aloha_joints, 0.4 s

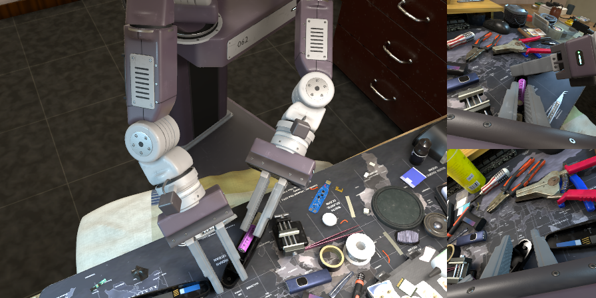R joints 51 50 103 109 33 -124, 495 -513 765, 73 -10 -67, -36 -90 -26, 33. L joints -49 80 41 94 22 74, 469 -428 790, 25 -86 -45, -96 -28 1, 12. Torso joints 525. Camera 693 -736 1453, -44 46 -77, 72 70 1
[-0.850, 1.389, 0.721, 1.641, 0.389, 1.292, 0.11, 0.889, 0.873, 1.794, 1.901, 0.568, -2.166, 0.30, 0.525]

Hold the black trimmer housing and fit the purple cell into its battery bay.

[-0.852, 1.426, 0.653, 1.574, 0.385, 1.368, 0.06, 0.887, 0.879, 1.789, 1.898, 0.565, -2.163, 0.28, 0.525]
